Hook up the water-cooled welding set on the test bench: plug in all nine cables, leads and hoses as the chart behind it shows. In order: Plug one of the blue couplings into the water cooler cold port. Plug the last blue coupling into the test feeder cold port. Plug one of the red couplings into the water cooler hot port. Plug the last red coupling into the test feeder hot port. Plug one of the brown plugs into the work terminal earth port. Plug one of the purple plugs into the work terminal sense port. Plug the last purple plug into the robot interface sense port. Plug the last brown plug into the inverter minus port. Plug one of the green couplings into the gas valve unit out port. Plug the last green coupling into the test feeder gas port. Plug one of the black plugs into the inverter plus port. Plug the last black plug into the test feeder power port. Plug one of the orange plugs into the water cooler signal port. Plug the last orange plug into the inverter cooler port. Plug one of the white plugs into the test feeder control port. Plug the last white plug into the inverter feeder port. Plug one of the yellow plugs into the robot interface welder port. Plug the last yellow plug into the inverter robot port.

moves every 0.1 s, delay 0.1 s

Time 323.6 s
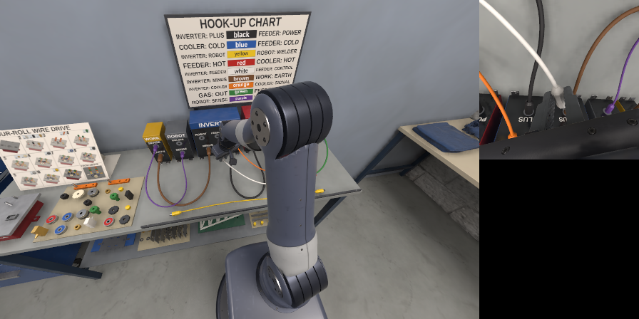C548 R484641378479593529419500442017e524535299 E492548

R493498521500518500500
R493499523501518500500
R493500527500517500500
R492501536500516500500
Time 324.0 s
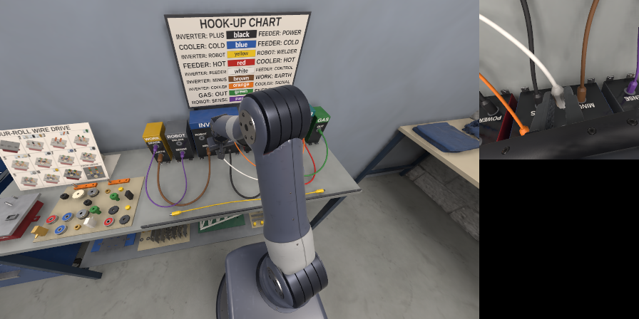C548 R480640388488593534406500465017e519538305 E492548

R491502543500514500500
R492502538500509501500
R495501528
R498499514501501500500
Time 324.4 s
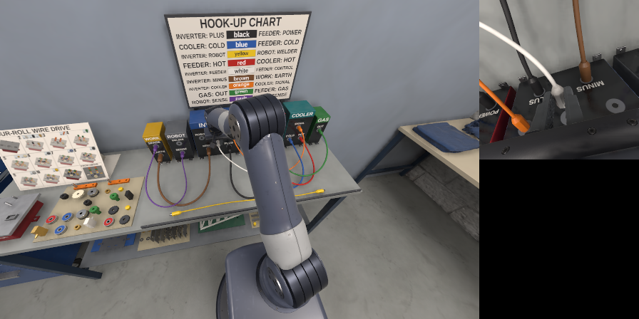C548 R477641405493594534402500482017e514547316 E492548

hold
hold
hold
hold
